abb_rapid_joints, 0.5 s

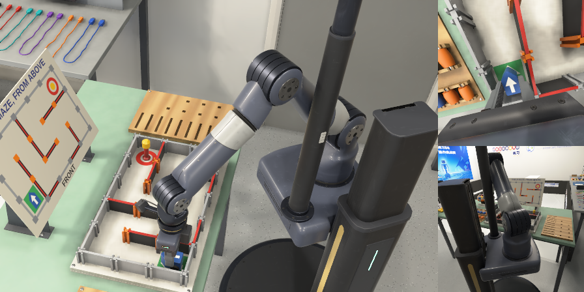R joints -105 52 74 0 54 47, -81 506 47, 0 0 -100, 85 -53 0, 33. Torso joints 507. Base. Camera -840 743 1168, 67 -30 -68, -35 -94 7
MoveAbsJ [-105.5,52.4,73.6,0.2,54.1,47.4], vmax, fine, tool0;
g_MoveTo 33.2;
Set_torso [507.4];
Set_base [0.0,0.0,0.0];

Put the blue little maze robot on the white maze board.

MoveAbsJ [-105.5,53.0,73.6,0.2,53.4,47.4], vmax, fine, tool0;
g_MoveTo 0.3;
Set_base [0.0,-0.1,0.0];
